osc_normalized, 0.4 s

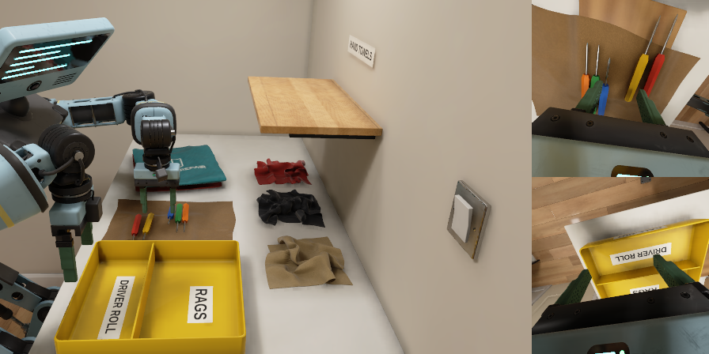R 393 -420 161, 0 0 -100, 0 100 0, 110. L 495 -37 61, 0 1 -100, -100 0 0, 61. Base. Camera 627 -1196 661, 12 91 -40, 99 -10 5

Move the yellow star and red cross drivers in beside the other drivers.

[0.000, 0.000, 0.000, 0.000, 0.000, 0.000, -1.00, -0.216, -0.133, -0.064, 0.000, 0.000, 0.000, -0.10, 0.000, 0.000, 0.000]
